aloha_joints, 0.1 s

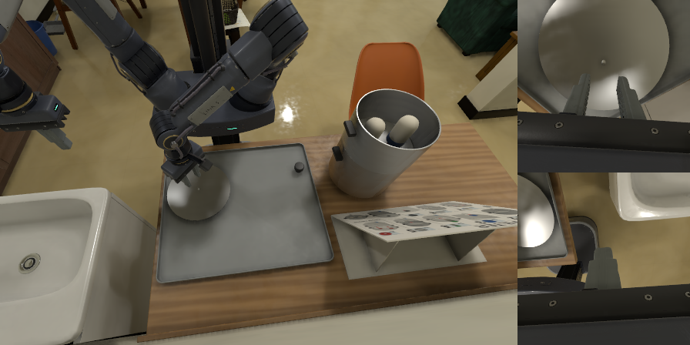R joints -40 7 -48 94 -15 79 -5, 399 -321 290, 0 0 -100, 0 -100 0, 0. L joints -20 53 27 93 -43 61 -62, 410 -71 95, 0 1 -100, 75 -66 0, 32. Torso joints 518. Base. Camera 784 89 735, -50 6 -86, 11 99 1
[-0.356, 0.924, 0.471, 1.624, -0.753, 1.060, -1.076, 0.29, -0.693, 0.119, -0.830, 1.639, -0.265, 1.379, -0.091, 0.00, 0.518, 0.000, 0.000, 0.000]

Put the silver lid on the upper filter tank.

[-0.353, 0.941, 0.457, 1.634, -0.770, 1.026, -1.066, 0.29, -0.692, 0.120, -0.830, 1.639, -0.265, 1.379, -0.092, 0.00, 0.518, 0.000, 0.000, 0.000]
